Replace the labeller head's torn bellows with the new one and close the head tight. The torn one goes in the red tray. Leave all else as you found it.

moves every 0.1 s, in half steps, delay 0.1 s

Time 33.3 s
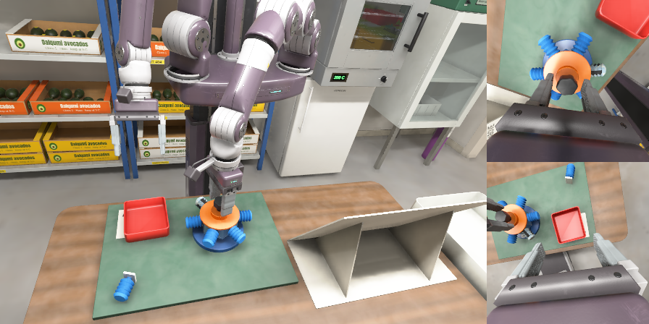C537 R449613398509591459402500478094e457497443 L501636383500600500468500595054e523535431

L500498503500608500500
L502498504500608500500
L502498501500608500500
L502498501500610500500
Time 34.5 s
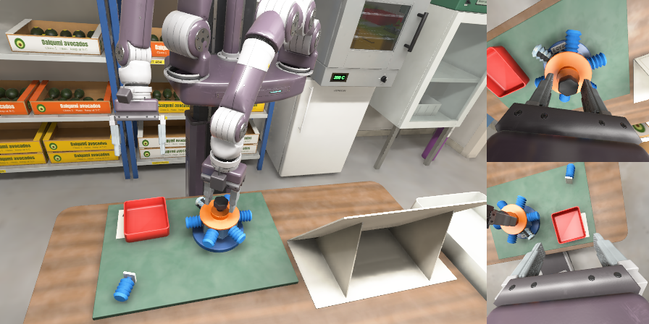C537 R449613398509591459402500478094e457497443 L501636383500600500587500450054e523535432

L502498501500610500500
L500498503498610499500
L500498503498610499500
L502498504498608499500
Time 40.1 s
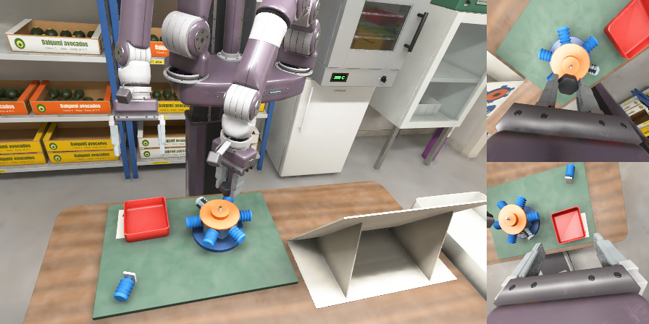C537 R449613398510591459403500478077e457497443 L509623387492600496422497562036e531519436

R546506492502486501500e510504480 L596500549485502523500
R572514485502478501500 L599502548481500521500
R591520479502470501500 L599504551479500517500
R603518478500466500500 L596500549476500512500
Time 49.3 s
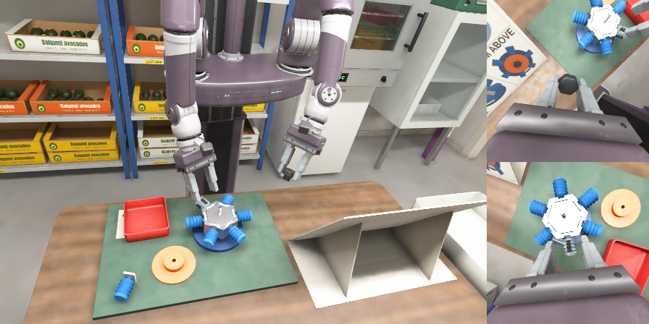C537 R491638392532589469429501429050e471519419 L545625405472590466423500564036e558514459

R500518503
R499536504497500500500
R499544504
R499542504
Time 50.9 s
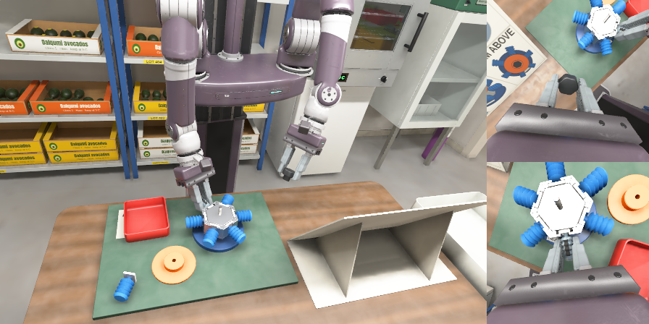C537 R491650392532589468429500429021e472531415 L545625404472590466423500564036e558514459

R502482501
hold
hold
hold
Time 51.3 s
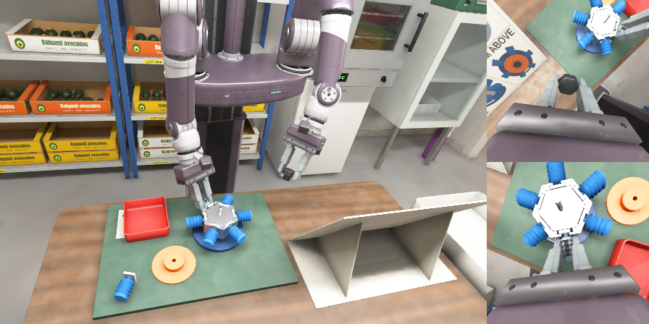C537 R491649392532589468429500429021e472529415 L545625405472590466423500564036e558514459

L482502494499504502500
L459506484496510505500
L434510474494514508500
L417512467493516510500
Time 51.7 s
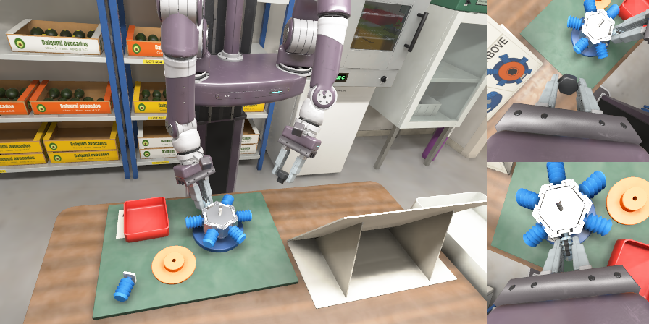C537 R491649392532589468429500429021e472529415 L537626401467588466427499568036e555517456

L408512462491518508500
L404512461490520510500
L402514460489520511500
L408516462489518511500
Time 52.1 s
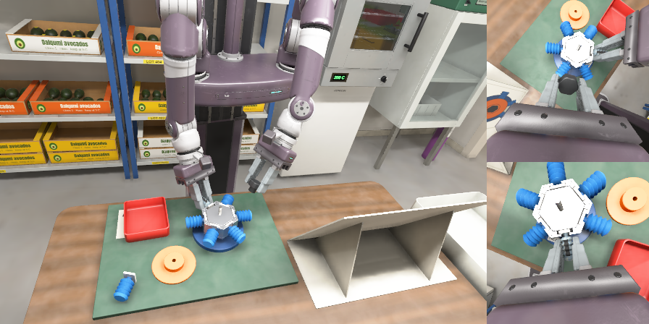C537 R491649392533589468429500429021e472529415 L516630392457584466437499578036e547525450

L435530473491514508500
L467542487
L488538499498502503500
L499524502
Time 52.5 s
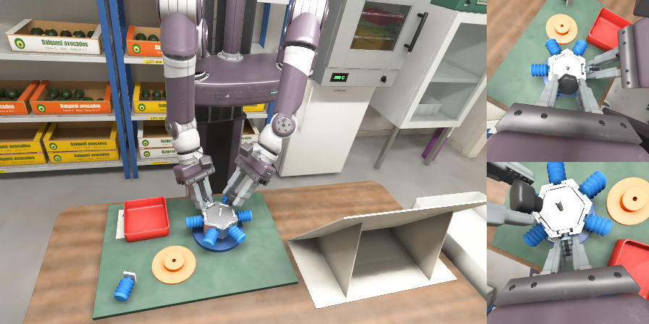C537 R491649392533589468429500429021e472529415 L507637388452581466442500582036e543535447

L502518504
L502514501
hold
L502502504
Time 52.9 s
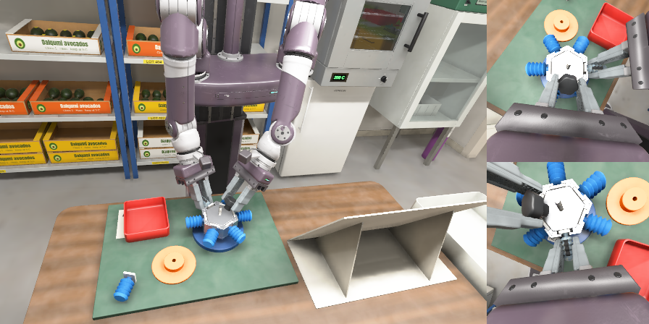C537 R491649392533589467429500429021e471529415 L507640388452581466442500582036e543538446

L502502504
hold
R502492501
R502482501 L502504504
R502470501
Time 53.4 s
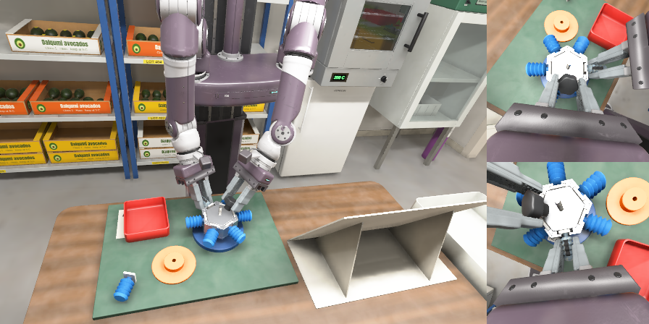C537 R491649392532589468429500429021e472528416 L507640388451580466442500582036e543538446

R502464501 L502506504
R500456503
R500452503
R497454500
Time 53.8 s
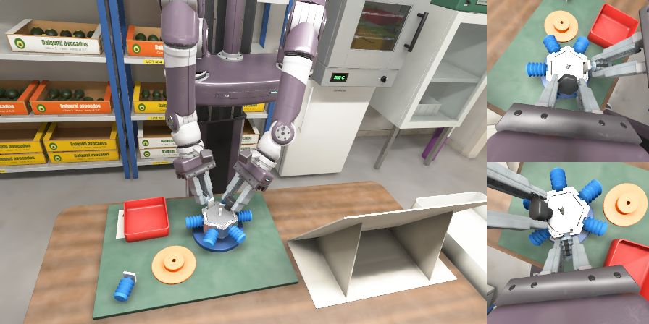C537 R491641392533589467429499429021e471521419 L507640388451580466442500582036e543538446

R475462496501498498500
R447468490503496500500 L502502504
R424482484502496501500 L502486504
R409498481502496501500 L506466505
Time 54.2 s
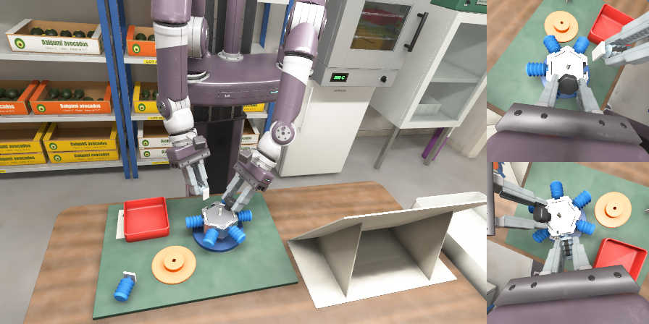C537 R483633390534588468431500428021e462514418 L507640388451580466442500582036e543537446

R400504479502496501500 L526450512502496497500
R400506479500496503500 L550448523506490495500
R406520481500496503500 L573458533508486493500
R421538485 L586472539509484492500
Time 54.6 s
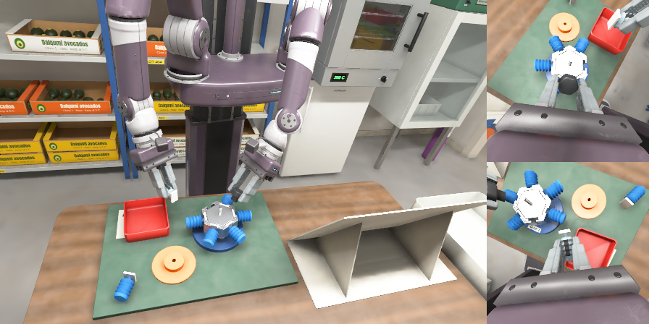C537 R462635385535589469433500426021e445517414 L514631391455583466438499579036e547526451

R452562491500498503500 L592482541510482490500
R481578498500496503500 L592482541509482489500
R498574503 L586482539507484490500
R502558507 L579484535506484492500
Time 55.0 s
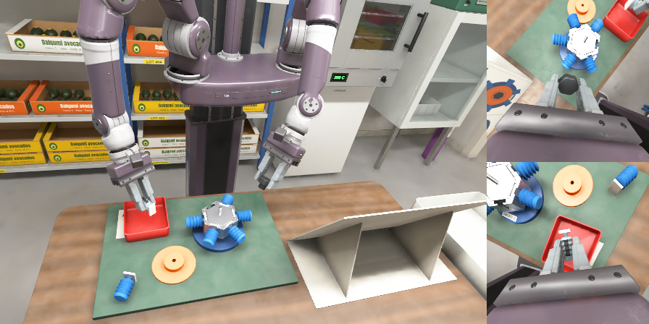C537 R453648383535589471435501424021e438531409 L533627399465587465429499570036e555517456

R502542507 L561488529505488494500
R501528506 L541492522504492495500
R500514503 L521494511
L508496503501498498500
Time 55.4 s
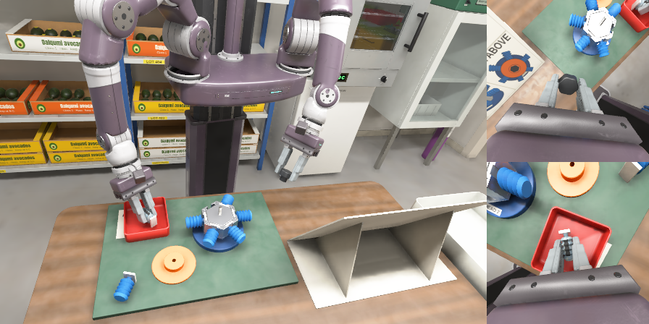C537 R453657383535589471435500424021e437537408 L544625404471589466424500565036e558514458

hold
hold
R500490503 L502498504
hold
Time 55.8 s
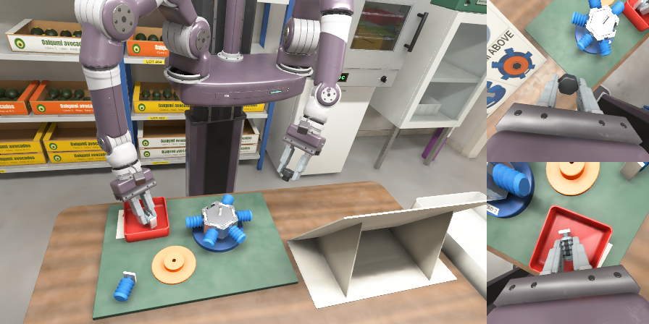C537 R453657383535589471435500424021e438537408 L544624404471590466423500564036e558514458

hold
hold
hold
R500498503500500500518
R503506502
